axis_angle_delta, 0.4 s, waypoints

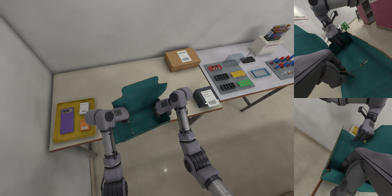R 610 -124 851, -1 -7 -100, 3 100 -7, 49, tips 17 -5 124, 21 58 126, 5 60 122, -12 62 117, -28 42 57. L 623 101 861, 8 -9 -99, -20 97 -11, 0, tips 14 -39 123, 21 -49 125, 5 -45 63, -12 -43 56, -28 -40 50. Base. Camera 342 78 1634, 45 -16 -88, -24 -97 5

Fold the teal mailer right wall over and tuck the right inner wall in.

right position: -0.2 -0.2 0.6; rotation: 0.99 -0.14 -0.01 0.8; gripper: 4.3; thumb: 0.0 0.0 0.0; index: -0.1 -1.0 -0.3; ring: 0.0 0.0 0.0
left position: 0.0 0.2 -0.9; rotation: -0.14 0.91 0.40 1.3; gripper: 0.1; thumb: 0.9 -2.3 -1.0; index: -0.1 2.0 -1.0; middle: 0.0 0.1 0.0; ring: 0.0 0.0 0.0; little: 0.0 0.0 0.0
base: 0.0 0.0 0.0
